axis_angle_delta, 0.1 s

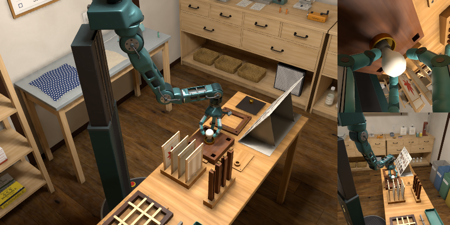R 438 11 101, -19 -52 -83, -24 -80 56, 53, tips 0 -34 152, 30 17 153, -30 18 153. Base. Camera 342 -1400 1407, -6 77 -63, 100 4 -5

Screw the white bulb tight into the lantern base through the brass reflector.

position: 0.0 -0.1 0.0; rotation: 0.00 0.00 1.00 26.0; gripper: 5.3; thumb: 0.0 0.0 0.0; index: 0.0 0.0 0.0; middle: -0.1 0.0 0.0
base: 0.0 0.0 0.0
